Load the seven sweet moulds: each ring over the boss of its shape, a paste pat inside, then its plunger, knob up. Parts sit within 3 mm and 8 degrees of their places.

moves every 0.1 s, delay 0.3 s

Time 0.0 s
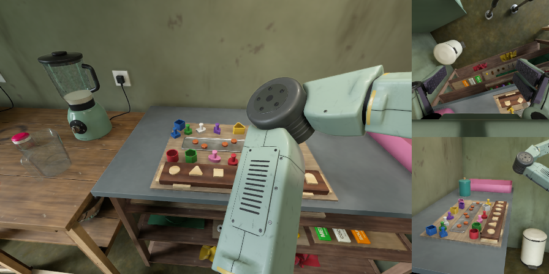C537 R584568254500600500410500544120e531539320 E526537

hold
B503498505
B512492517
B524484533
B536477548
B546472561
B551469568
B552468570
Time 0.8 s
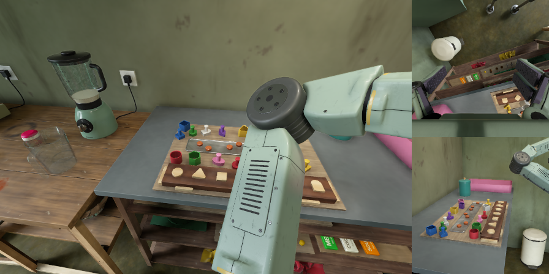C537 R584568254500600500410500544120e531539320 E526537

B550470568
B544474559
B535478548
B524484533
B511493516
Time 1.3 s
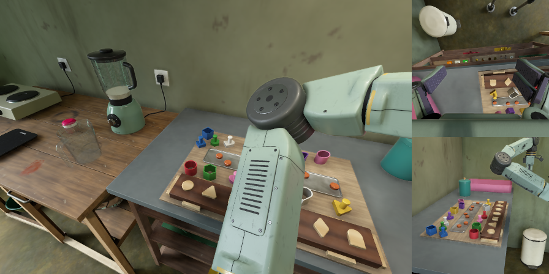C537 R584568254500600500410500544120e531539320 E526537

hold
hold
hold
hold
hold
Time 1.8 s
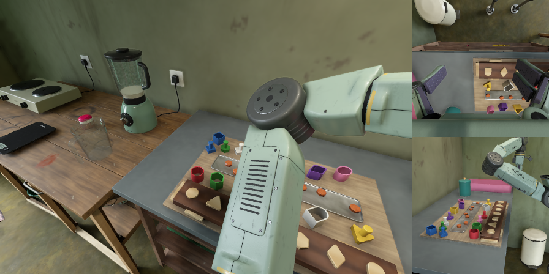C537 R584568254500600500410500544120e531539320 E526537

hold
E494503
E473513
E442529
E416542
E406547
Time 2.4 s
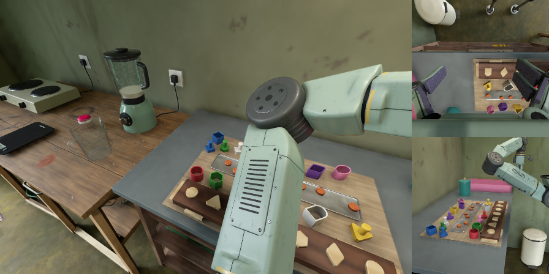C538 R583567256500600500409500542120e529538321 E525538

E421539
hold
hold
hold
hold
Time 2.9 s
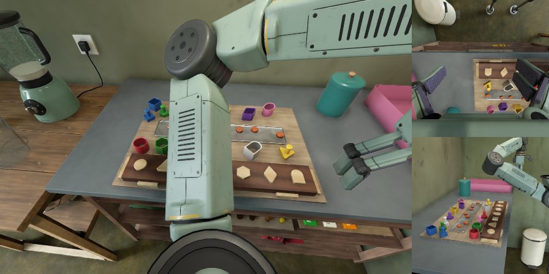C549 R566563290500600500400500503120e490534328 E502549

hold
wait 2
R497503504500498500460
R493507511500496500460
R485513521500491500460
R479518529500488500460
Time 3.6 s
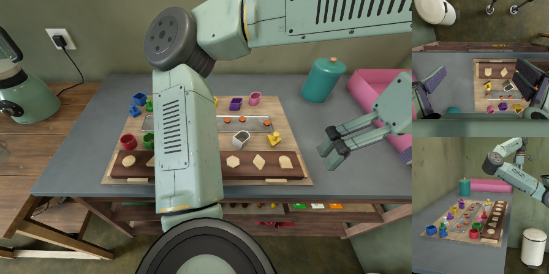C550 R564563292500600500400500500119e487534328 E500550

R475522535500485500460
R473523538500484500461e459517495
R472524540500483500500e454507486
R471525541500483500500e456505483
R471524540501483500500
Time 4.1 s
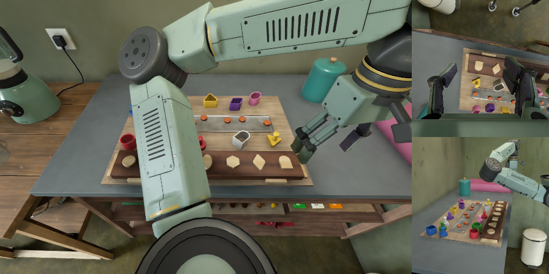C550 R553573307500600500402500478079e471543328 E500550

R472524540501483500500
R473525540500483501500e471506485
R473524539500483501500e473497481
R473523537501484500500e477499483
R476521532501486500500e482508490
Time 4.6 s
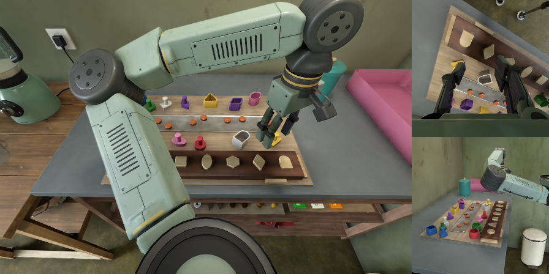C550 R539586328500600499413500450058e452548320 E500550

R483519524501490500500
R490516516501493500500
R496508507
R499502502
hold
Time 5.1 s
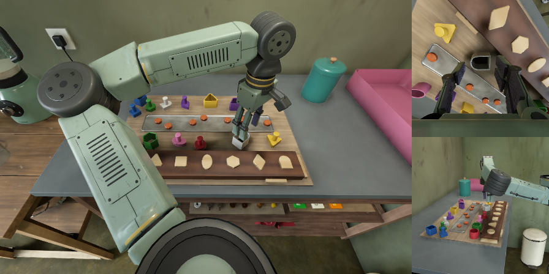C550 R528596343500600500427500432058e443551315 E500550

hold
R500505500
R500510500
R500514500
R500515500
R500515500
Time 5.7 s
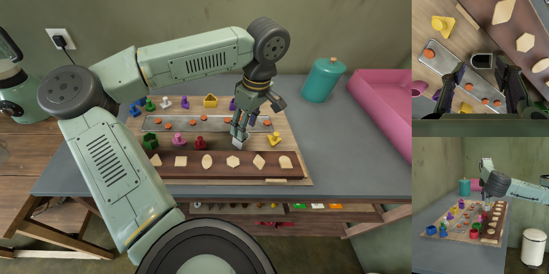C550 R528599343500600500427500431058e443552316 E500550

R500514500
R500510500
R500506500500500500489
hold
R500501499
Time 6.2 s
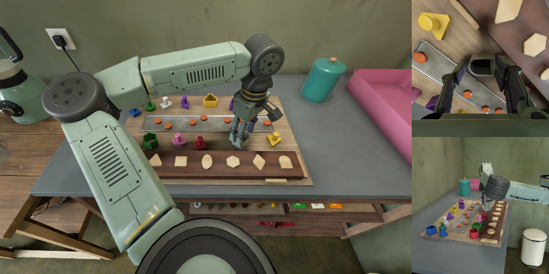C550 R528606343500600500427500431058e442555316 E500550

hold
R500499500
R500492500
R501484500500499500497
R504476496500496500500
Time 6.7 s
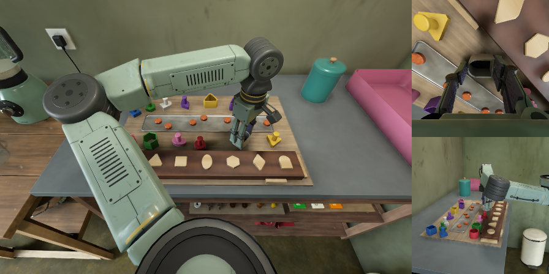C550 R528607343500600500427500431049e442555316 E500550

R510474491500492500500
R521481483500483500500
R530490475500475500500
R537497469499469500500
R539500467499467500500e531488515
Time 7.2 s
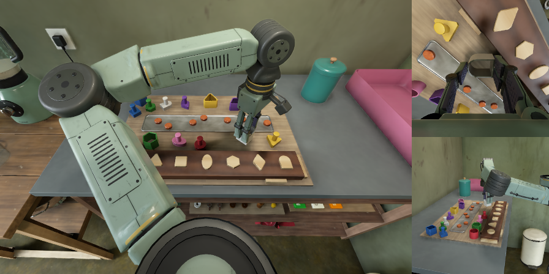C550 R531597341500600501433501426049e444550316 E500550

R538501468500468500500e532497518
R535502471500471500500e532503519
R526504478500478500500e525502514
R516506486500486499500e517508511
R507505494500493499500e506508506
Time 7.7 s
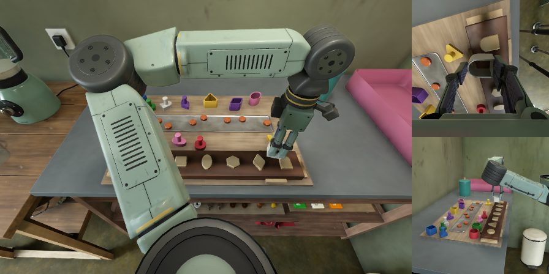C550 R551596324499600501486500401049e461542323 E500550

hold
hold
hold
R499503500
R499506500
R499507500
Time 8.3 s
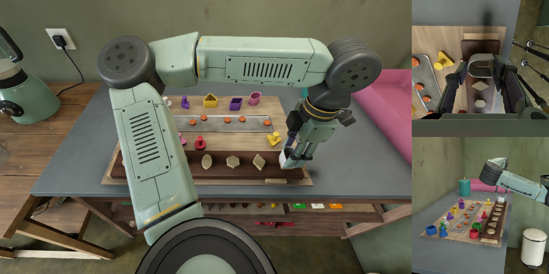C550 R555598320500600501499501400049e465544326 E500550

R500506500
R500505499
hold
R500501500
hold
